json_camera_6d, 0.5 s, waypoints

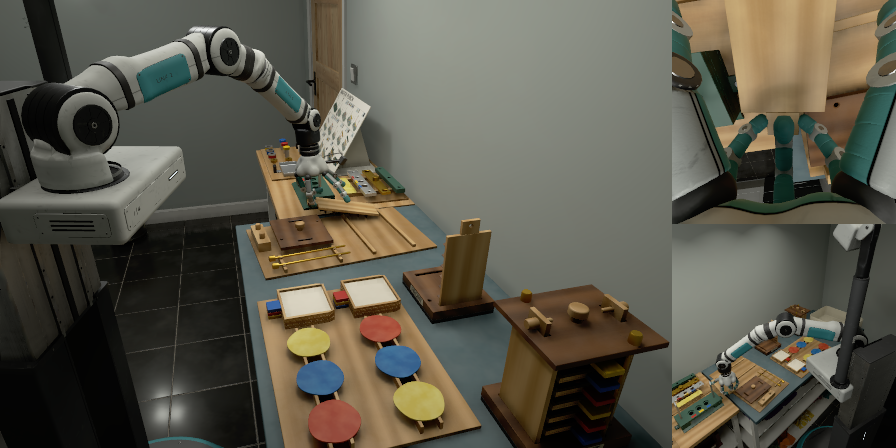R -65 -76 1490, 9 91 40, -74 33 -59, 94, tips 0 -121 126, 111 -36 130, 16 19 148, 11 -16 109, -25 -11 148. Base. Camera 647, -1 -90 -44
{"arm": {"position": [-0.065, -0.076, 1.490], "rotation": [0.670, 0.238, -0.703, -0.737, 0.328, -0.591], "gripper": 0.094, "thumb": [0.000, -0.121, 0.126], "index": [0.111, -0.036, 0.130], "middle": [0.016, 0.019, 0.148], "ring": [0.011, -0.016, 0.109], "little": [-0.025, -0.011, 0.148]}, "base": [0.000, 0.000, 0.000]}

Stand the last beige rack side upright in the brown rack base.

{"arm": {"position": [0.024, -0.246, 1.420], "rotation": [0.680, 0.273, -0.680, -0.729, 0.357, -0.585], "gripper": 0.079, "thumb": [0.000, -0.123, 0.124], "index": [0.111, -0.036, 0.129], "middle": [0.004, 0.007, 0.140], "ring": [0.011, -0.015, 0.109], "little": [-0.009, -0.002, 0.140]}, "base": [0.000, 0.000, 0.000]}
